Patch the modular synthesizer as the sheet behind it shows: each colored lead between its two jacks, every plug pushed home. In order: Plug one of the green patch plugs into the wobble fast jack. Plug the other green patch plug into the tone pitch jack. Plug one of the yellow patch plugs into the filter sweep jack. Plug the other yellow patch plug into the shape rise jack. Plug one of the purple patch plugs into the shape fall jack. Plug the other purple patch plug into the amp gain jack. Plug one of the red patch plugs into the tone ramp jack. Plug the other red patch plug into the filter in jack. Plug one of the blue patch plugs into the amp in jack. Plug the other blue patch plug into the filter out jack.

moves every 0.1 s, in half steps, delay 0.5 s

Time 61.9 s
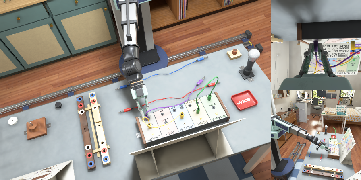C556 R480755383521559422596501526013e467717451

hold
hold
hold
R500500500
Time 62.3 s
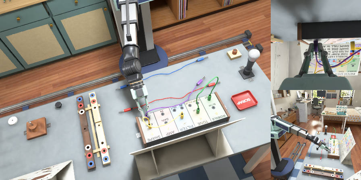C556 R480755383521560423596501527013e467716451

hold
hold
hold
R500500500500500500510
R500500500500500500509
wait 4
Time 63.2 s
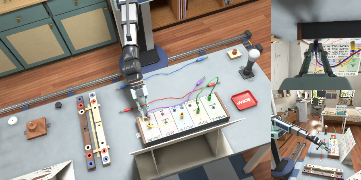C556 R480755383521560423596501527013e467716451

R500490528513498490500
R498478555521498479500
R502472568527498471500
R509472561530500468500
R517478551534500469500
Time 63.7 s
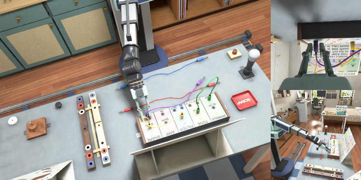C556 R480755383521560423596501527022e467716451

R522480545536502471500
R528482545538502473500
R535484547540504475504
R541484547541506476500
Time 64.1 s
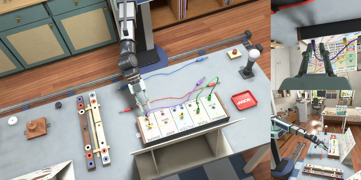C556 R480752392529566431595486527022e464711455

R546488547541506479500
R553490546543506481500
R558492544543508483500
R565494543544510488500
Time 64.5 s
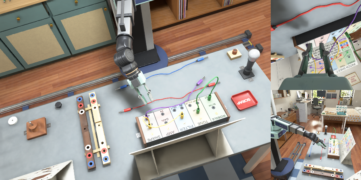C556 R484748400541573445591464520022e461704456

R569498544545510489500
R575502542544512490500
R576504540544512493500
R582506537545514495500
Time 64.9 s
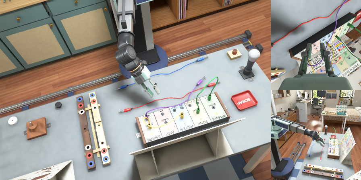C556 R492746408549579463586449505026e464699454

R583510536544514496500
R583514533545514498500
R582516532544514499500
R580518528544514502500
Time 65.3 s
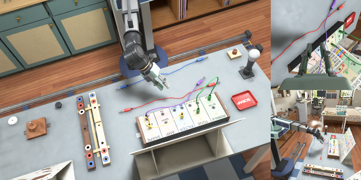C556 R504746416552583481582445485026e472696452

R576520523544514505500
R572522522545514506500
R565524517544514507500
R559526515544514510500
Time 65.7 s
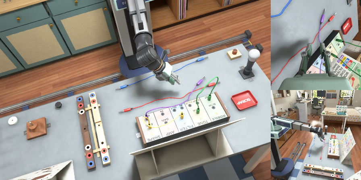C556 R519748422553585500579451463026e484697448

R552528510542514514500
R545530506542512517500
R538532505539510517500
R528532503531508514500
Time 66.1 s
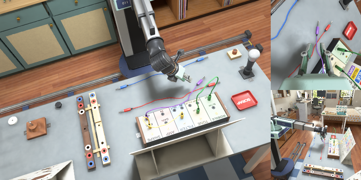C556 R532751426551584518576465445026e496700441

R518530502518506510500
R507520501508502506500
hold
hold
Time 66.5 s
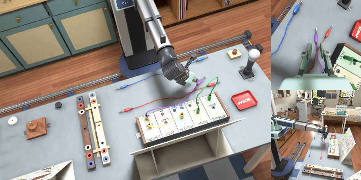C556 R541756428546582535573488433026e507706433

hold
R515526516
R528548529
R525554528
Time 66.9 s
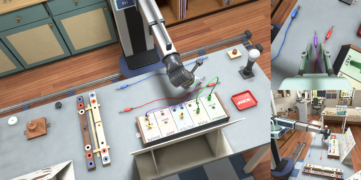C556 R544761428542580543571500430026e513711428

R513538516
R503520506
R501508501
hold
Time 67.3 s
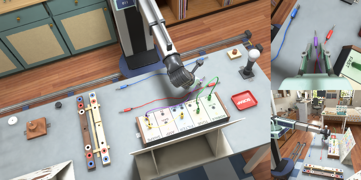C556 R545763430542580543571500430026e514713428

R501502499500500500474
hold
hold
R500502500
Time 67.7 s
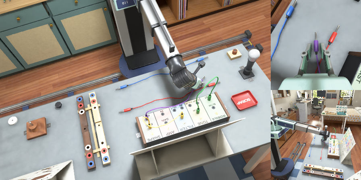C556 R548770433542580543571500430026e516719431

hold
hold
hold
hold
R493470496489496494500
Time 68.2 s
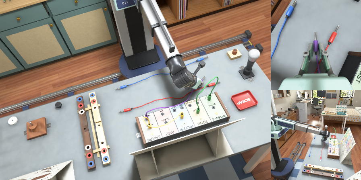C556 R548770433542580543571500430014e516719431

R486440491476492487500
R479424484466490483500
R472432480462490481500
R469442471459488484500
R465446467458488486500
R461450460456486490500
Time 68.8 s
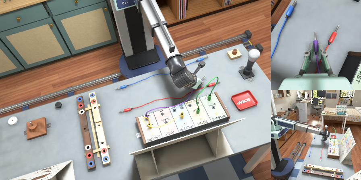C556 R548769432543580542572499431013e516718432

R455452454456486493500
R451454447455486494500
R448458444456486495500
R444462440456484498500
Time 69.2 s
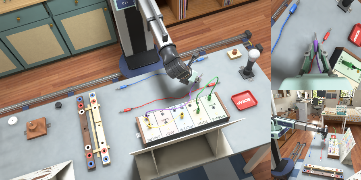C556 R544757429549583527575476438013e509706437

R444464437455484500500
R443468436455486502500
R445472436455486502500
R445476436455488505500
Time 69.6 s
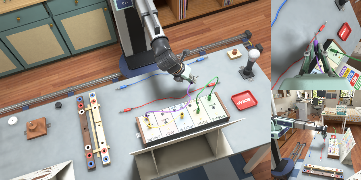C556 R536748421552585509578457454013e501697440

R447482437456488507500
R448486439456490510500
R452490440455490511500
R457494445456490512500
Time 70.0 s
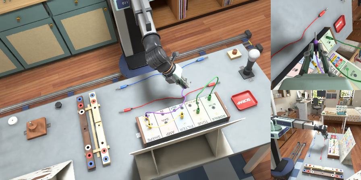C556 R526741411553585491581447474013e492692440

R459496447456492515500
R461500452457494519500
R465502453459496521500
R469504457459496524500
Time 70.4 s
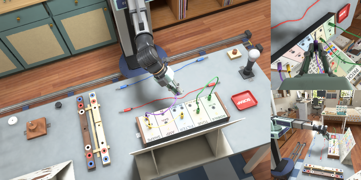C556 R517738399551582473584446495013e484690439

R473508462460496525500
R478512466462498527500
R482514470464500529500
R483516472466500531500
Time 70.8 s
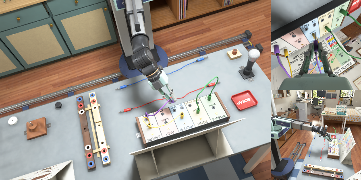C556 R509737390546576455588455513013e481692440

R486520474469502534500
R490522479476502527500
R496522484484502518500
R499516490
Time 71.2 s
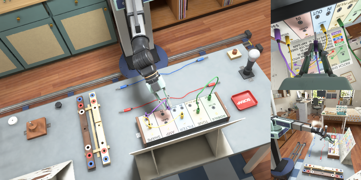C556 R504738383537569438593473525013e481697443

hold
hold
hold
hold
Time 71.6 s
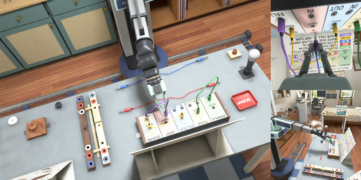C556 R502742378524562425596496527013e485703445

R500512500
R499524501
R499530501
R497532500
R500538500
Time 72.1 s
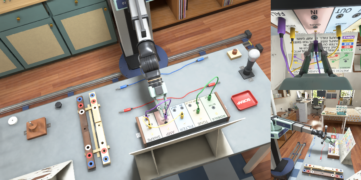C556 R502744377521560423596500527013e486706445

R500548500
R500552500
R500556500
R500546500
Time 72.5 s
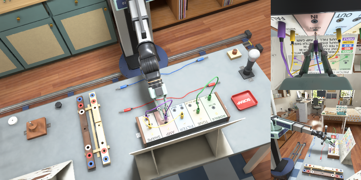C556 R502747377521560423596500527013e486708445

hold
R500514500
R499504501
R499502501
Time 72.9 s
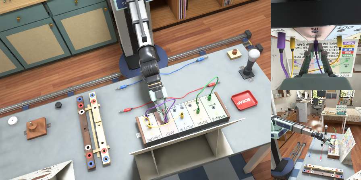C556 R501753377522559422596500527013e486714445

hold
hold
R500500500500500500500
hold
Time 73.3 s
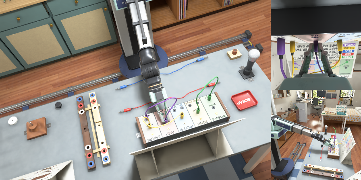C556 R501755377522558421596500527013e486717445

hold
hold
R500500500500500500510
R500500500500500500508
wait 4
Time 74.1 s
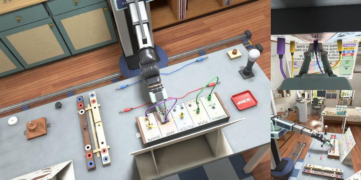C556 R502755377521560423596500527013e486716445

R497486531510502490500
R495472558519504479500
R499466571527506471500
R507470564530508468500
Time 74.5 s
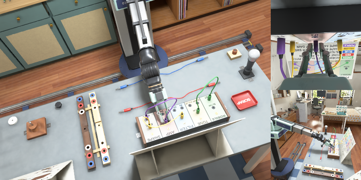C556 R501755377521560423596500527022e486716445

R515478552533510468500
R519480548534512469500
R522482548536512471500
R528484548537514472505
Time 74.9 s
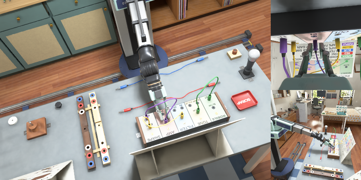C556 R501753381524562425597494525021e484713448

R534486548537514472500
R539490548537516475500
R543492547538518476500
R548492546538520479500
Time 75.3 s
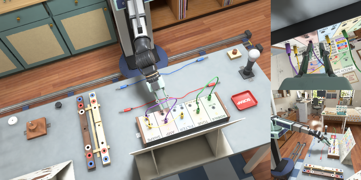C556 R503749391532570436594471517021e482705452

R551496546538520479500
R555498544538520482500
R558500544538522482500
R562502543540524483500
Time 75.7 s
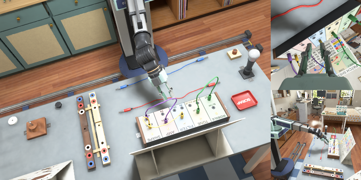C556 R508746400540576449589454500026e483700453

R563506542538524485500
R565508540538524485500
R565510537537524486500
R565512534537526486500
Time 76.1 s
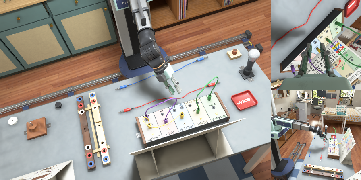C556 R517745408544582462581446478026e488697454

R565516532537526486500
R562518529537526486500
R558520527538526488500
R555520524538526488500
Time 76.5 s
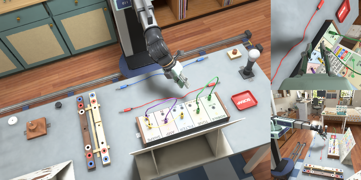C556 R528746415547584475571447454026e496696454

R552522522540524489500
R548524517540524489500
R541524513541524490500
R535526510542522492500
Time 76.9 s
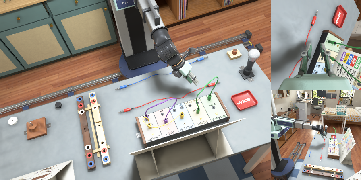C556 R540749421551585486557454432026e503698453

R532528507542522495500
R528532506541520496500
R520530503533514499500
R511528503521510499500
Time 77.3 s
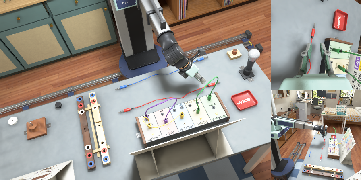C556 R549752425556583498543469415026e509702450

R504520501
hold
hold
hold
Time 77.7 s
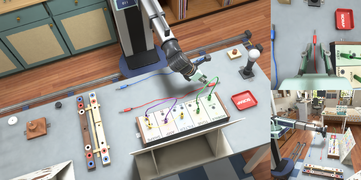C556 R555757427560580511529491405026e513708444

R521524504500498500500
R538548510
R538554510
R520540506
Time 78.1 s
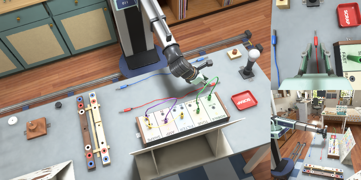C556 R556761427561578516525500403026e514712441

R504520501
hold
hold
R500502500500500500490
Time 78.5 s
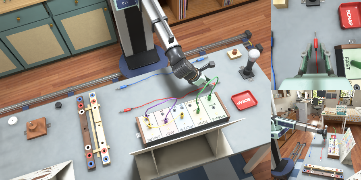C556 R560766428560578516526500403026e517715442

R500502500500500500474
hold
hold
hold
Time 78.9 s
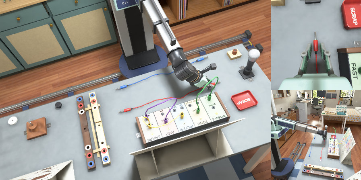C556 R562770428561578516526500403026e519720442

hold
R499472499487494501500
R496442499475488503500
R493428499463482503500
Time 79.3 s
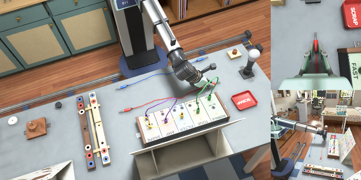C556 R561770428561578516526500403013e519720442

R490436496460480503500
R490448490459478504500
R489452489459478507500
R486452486459476507500
R485454484460476508500
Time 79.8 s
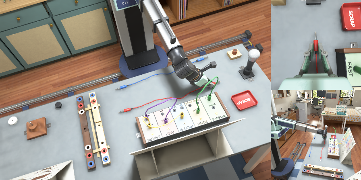C556 R561766428560579513529494404013e519716444

R482458481462476510500
R480460480462476512500
R480462477462476512500
R478464474462474512500
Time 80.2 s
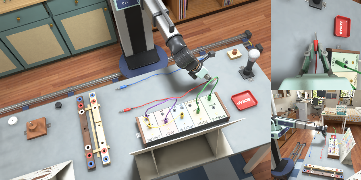C556 R559755427557582501541472413013e518705450

R476468473463474514500
R476470473463474514500
R478474472463476514500
R476476470462476515500
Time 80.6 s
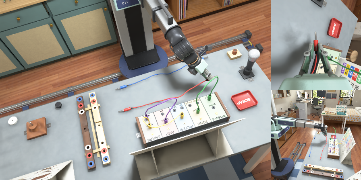C556 R556748424553584489555456429013e517698453

R476480470463476517500
R478484472463476517500
R478488472462478518500
R479490473463478520500
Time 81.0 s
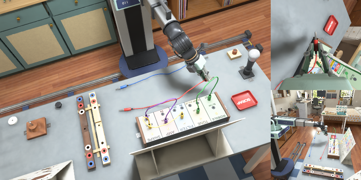C556 R552742419549585478569447450013e516692455

R479494473462480521500
R482496473463480522500
R483500474463482522500
R485502476463484525500
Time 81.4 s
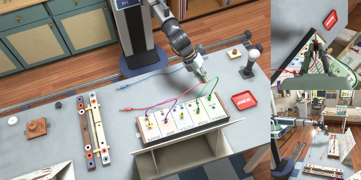C556 R548738414545583466580446473013e514690457

R486504477464484527500
R487506479466486528500
R489510480466486531500
R490514482467488532500
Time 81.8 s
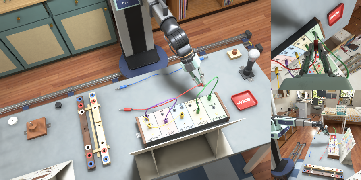C556 R545737409540578453588453496013e513691459

R493516482469490534500
R494520483470490532500
R496524484477492525500
R499522487486496517500
